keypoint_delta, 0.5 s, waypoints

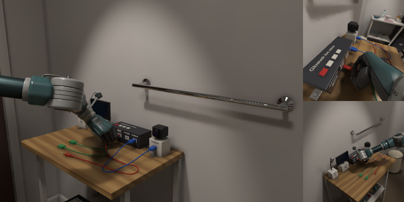R -167 418 1043, 32 88 34, 75 -1 -67, 0, tips 17 39 105, 19 53 107, 7 43 70, -10 40 63, -21 39 57. Base. Camera 441, 0 22 97, 100 -1 0

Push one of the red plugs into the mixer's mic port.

R507498517507498496505499494t504522483i506477482m500500495r500500496l500501496 B500500500
